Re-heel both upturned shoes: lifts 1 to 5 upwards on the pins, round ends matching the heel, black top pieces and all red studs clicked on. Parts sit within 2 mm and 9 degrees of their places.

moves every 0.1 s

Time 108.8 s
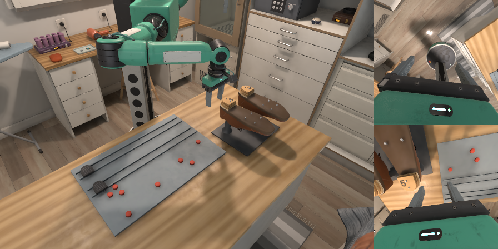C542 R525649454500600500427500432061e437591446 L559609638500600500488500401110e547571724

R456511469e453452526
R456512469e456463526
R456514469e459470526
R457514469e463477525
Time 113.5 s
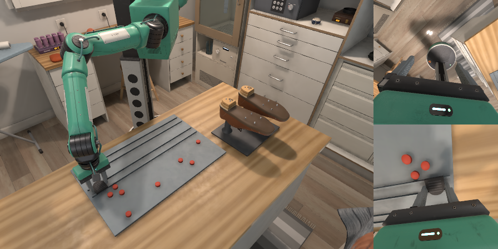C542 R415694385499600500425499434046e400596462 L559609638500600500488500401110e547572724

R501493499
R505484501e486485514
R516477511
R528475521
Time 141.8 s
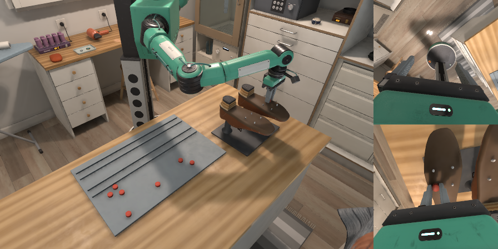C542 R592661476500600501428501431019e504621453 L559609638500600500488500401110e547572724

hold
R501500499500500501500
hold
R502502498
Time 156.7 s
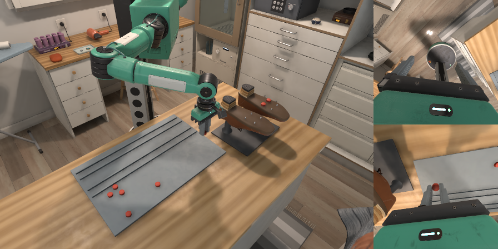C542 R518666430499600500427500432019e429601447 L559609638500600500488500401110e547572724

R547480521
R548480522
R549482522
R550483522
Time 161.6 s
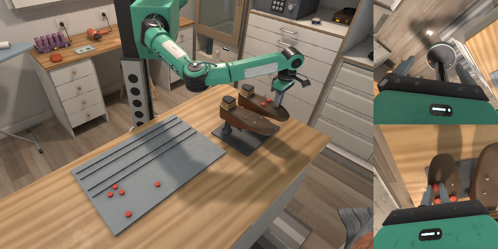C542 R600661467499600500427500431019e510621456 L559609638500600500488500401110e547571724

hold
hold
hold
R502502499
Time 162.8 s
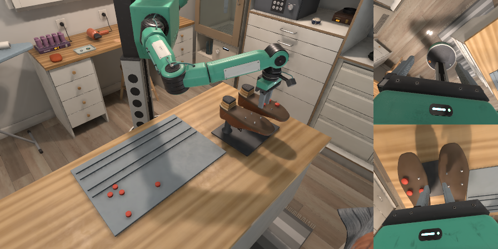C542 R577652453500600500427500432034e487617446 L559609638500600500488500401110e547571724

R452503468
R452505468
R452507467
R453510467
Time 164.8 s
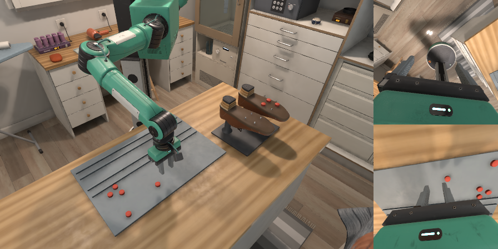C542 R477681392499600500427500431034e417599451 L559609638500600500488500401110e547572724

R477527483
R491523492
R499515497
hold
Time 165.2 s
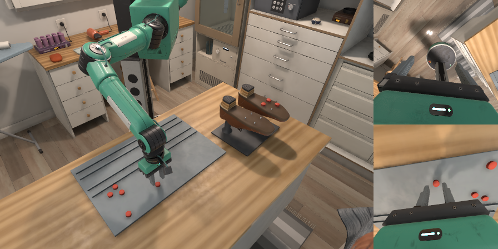C542 R470690388499600500427500431034e418600451 L559609638500600500488500401110e547572724

hold
hold
R500509498500499500500
R500515498
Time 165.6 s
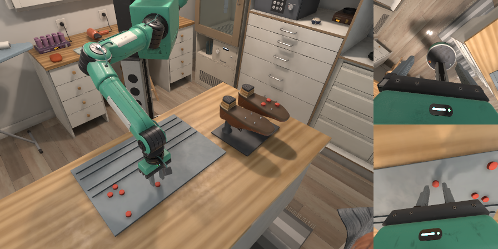C542 R470692388499600500428499431034e418600451 L559609638500600500488500401110e547572724

R500517498
R501514499
R501509499
hold
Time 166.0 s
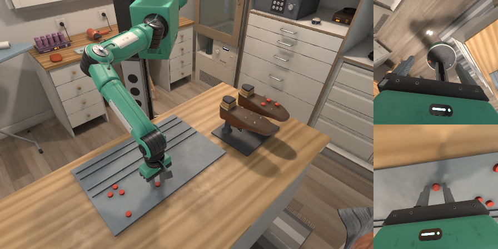C542 R470695388499600500428499431034e420601450 L559609638500600500488500401110e547572724

R500503498
R500503498499500500476
hold
hold
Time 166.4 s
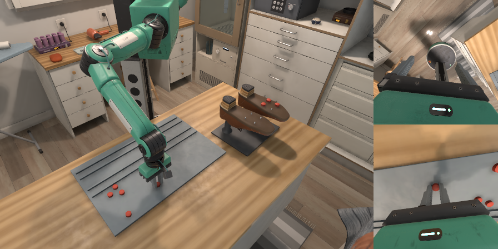C542 R470696388499600499428499431019e420601450 L559609638500600500488500401110e547572724

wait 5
R500503498
hold
hold
hold
R502494499
R505484501e482495508
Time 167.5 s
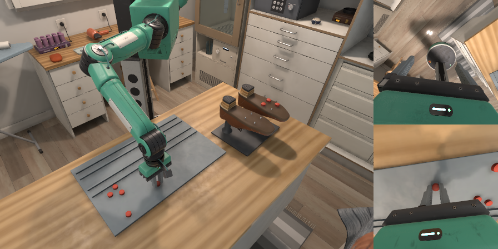C542 R470693388499600499428499431019e419601450 L559609638500600500488500401110e547572724

R516475508
R529471516
R538472522
R543475525
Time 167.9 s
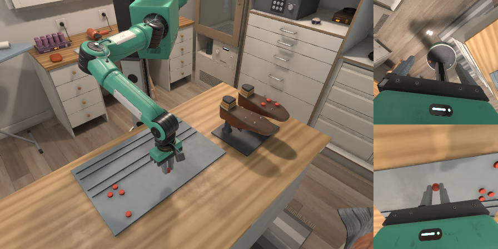C542 R483681396499600499428499431019e418599451 L559609638500600500488500401110e547572724

R546478527501500500500
R546480527e502502499
R546480527
R547479527
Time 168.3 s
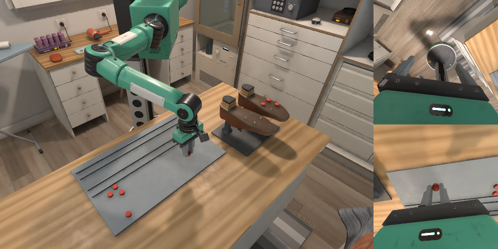C542 R502671407499600499428499431019e423600449 L559609638500600500488500401110e547572724

R546480527
R547480527
R547481527
R546481526
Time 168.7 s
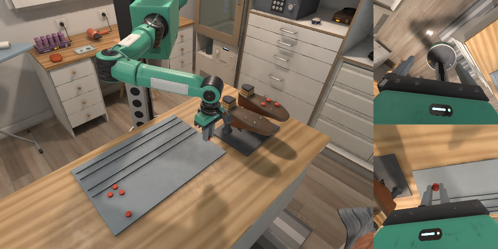C542 R521662419499600499428499431019e433603445 L559609638500600500488500401110e547572724

R547482527
R548484528
R549486528
R550489528
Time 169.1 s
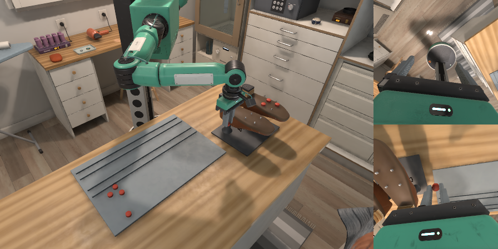C542 R541655431499600499428499431019e449609442 L559609638500600500488500401110e547571724

R550492529
R550496529
R550499529e545506503
R551500529e545504506
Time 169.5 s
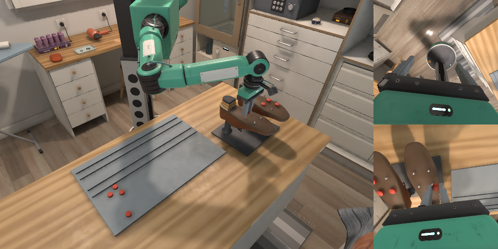C542 R562653443499600499428499431019e470614442 L559609638500600500488500401110e547571724

R551501530e547505509
R551503530
R549503528
R544502525
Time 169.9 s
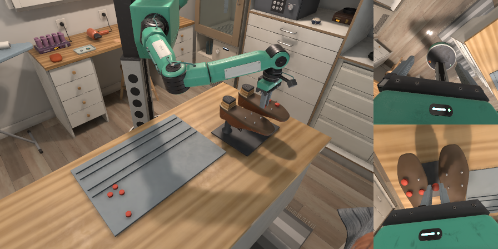C542 R582653456499600500428499431019e491617447 L559609638500600500488500401110e547571724

R535503520
R523503513
R512505505
R505506500
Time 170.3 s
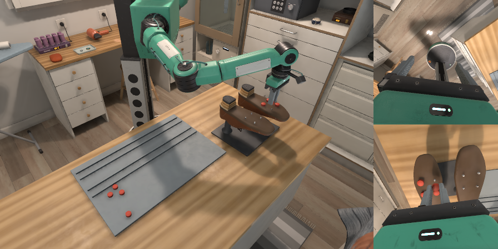C542 R590654461500600499428499431019e501618451 L559609638500600500488500401110e547571724

hold
hold
hold
hold
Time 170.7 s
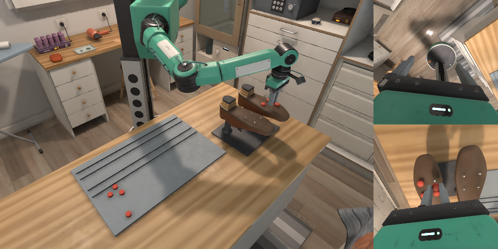C542 R590654461500600499428499431019e501619451 L559609638500600500488500401110e547571724

hold
hold
hold
R502502499
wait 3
R503507497
R505513495
R505515496
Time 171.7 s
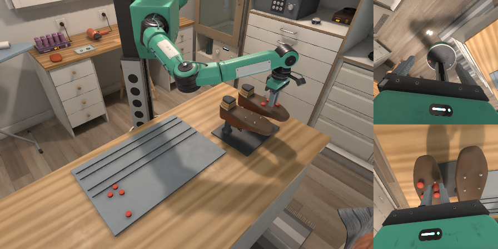C542 R591656460500600499428499431019e501619452 L559609638500600500488500401110e547571724

R504514498501500500500
R502511498
R501509498
R502511498
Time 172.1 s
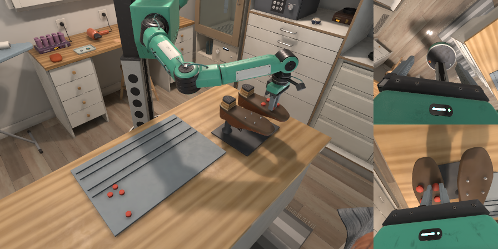C542 R591660460500600500428500431019e501621452 L559609638500600500488500401110e547571724

R502514499
R502516499
R502519499500500501500
R502520498
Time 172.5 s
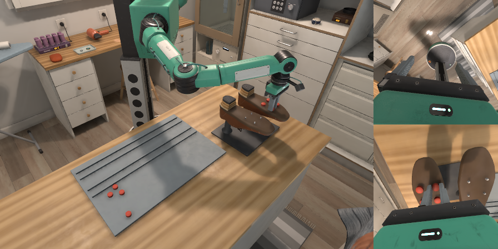C542 R592661460501600499428500431019e501621452 L558609639500600499488499401110e547571724

hold
R501519498
hold
R501517498
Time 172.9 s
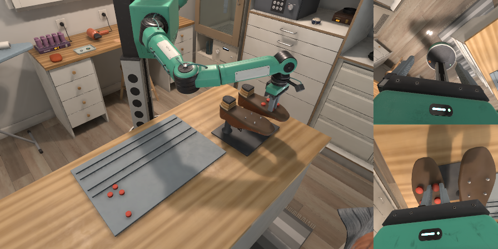C542 R592661460501600500428500431019e502621452 L559609639500600499488499401110e547571724

R501510498
R501504498
R501501498
R501499499
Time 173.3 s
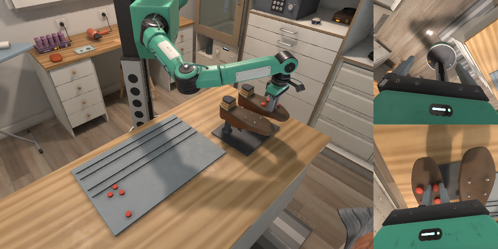C542 R592661460499600500428500431019e502621452 L559609638500600500488500401110e547571724

hold
hold
R501498498500500500510
hold
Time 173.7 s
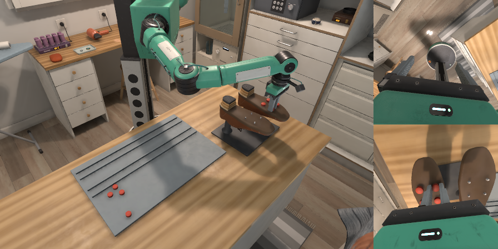C542 R592661460500600500428500431025e501621452 L559609638500600500488500401110e547571724

R501499499
hold
R502502498
R501495498
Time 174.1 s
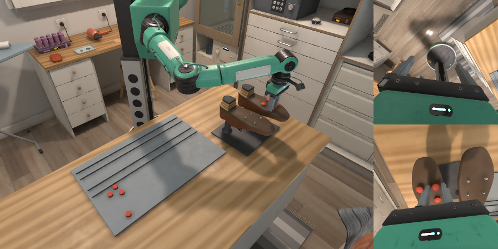C542 R591660460500600500428500431029e502621452 L559609638500600500488500401110e547571724

R497486496500500500505
R482483489
R466486480
R455493473
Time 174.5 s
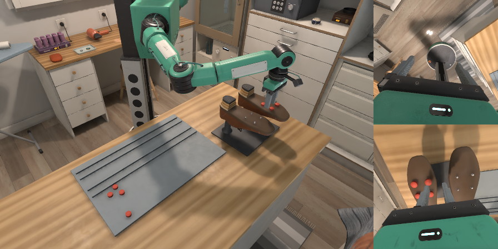C542 R584653456500600499428500431034e495618449 L559609639500600500488499401110e547571724

R451499471
R452503472
R452505472
R452507472
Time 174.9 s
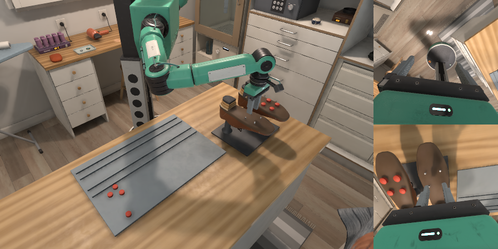C542 R563653445500600500428500431034e473616443 L559609638500600500488500401110e547571724

R451509471
R452510471
R452512472
R452513472
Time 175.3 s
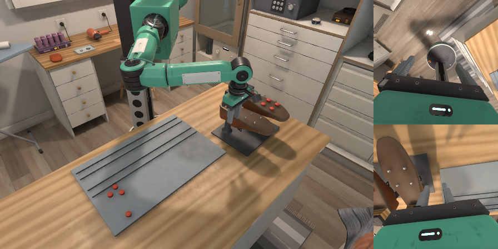C542 R542656434500600500428500431034e452610442 L559609638500600500488500401110e547571724

R452514472501501501500
R452514472e451484508
R452515472
R453515472500500500500
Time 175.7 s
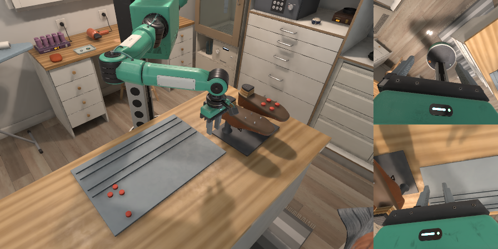C542 R522661423499600500427500431034e434604445 L559609638500600500488500401110e547571724

R452515472
R452514472
R453514472
R452515471e463489517
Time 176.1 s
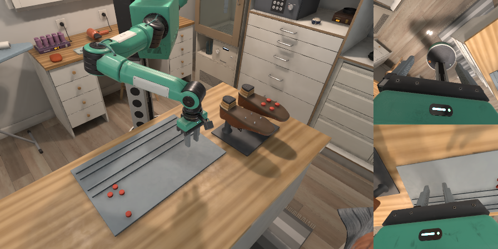C542 R501666412499600500427499431034e421598450 L559609638500600500488500401110e547571724

R452515471e467492516
R451515472e469492516
R452514472e471492516
R452514472e474493515
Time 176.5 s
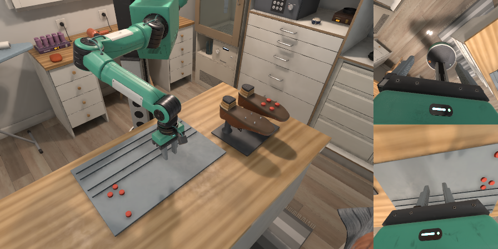C542 R480672401499600500427500431034e412596454 L559609638500600500488500401110e547572724

R453514472e476496514
R452515472e477497514
R452515472e480499512
R451516472e482500511
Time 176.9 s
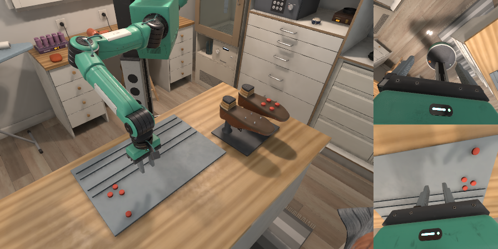C542 R459677390499600500427499431034e407597457 L559609638500600500488500401110e547572724

R454518473e485503509
R456522474
R463524477
R476524485
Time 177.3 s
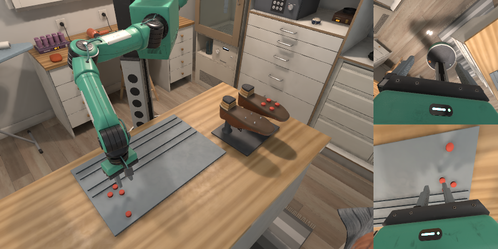C542 R441684381499600500427500431034e406601457 L559609638500600500488500401110e547572724

R490522492
R498514497
hold
hold
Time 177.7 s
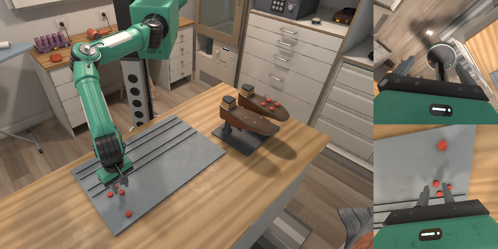C542 R438690379499600500427499431034e407603456 L559609638500600500488500401110e547572724

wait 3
R501503498
hold
R500503498
R500503498
hold
hold
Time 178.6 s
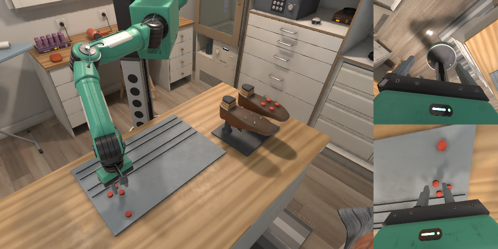C542 R438690379499600500427499431034e407603456 L559609638500600500488500401110e547572724

R501509499
R501515499
R501518498
R500515498
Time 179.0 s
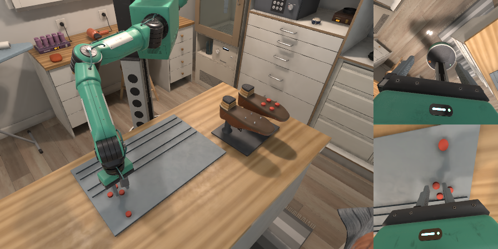C542 R438694379499600500427499431034e408604455 L559609638500600500488500401110e547572724

R500510499
hold
hold
R501503498500500500476
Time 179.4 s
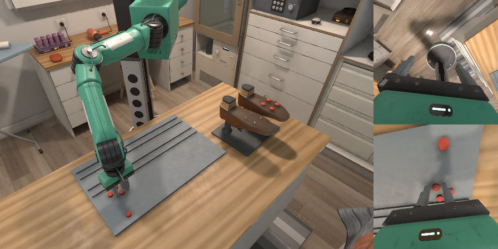C542 R438695379499600500427499431034e409604455 L559609638500600500488500401110e547572724

Re488498507
hold
hold
hold
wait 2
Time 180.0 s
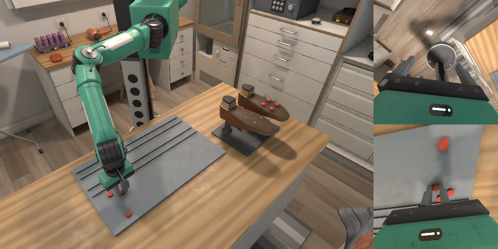C542 R438695379499600500427499431019e408605455 L559609638500600500488500401110e547572724

R501494499
R504485501
R516478508
R529476516
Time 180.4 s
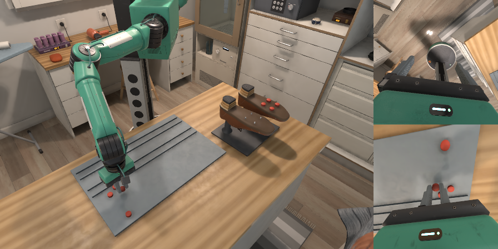C542 R440690381499600500427499432019e407602456 L559609638500600500488500401110e547572724

R540478522e486485510
R545481524
R547485525
R547486526
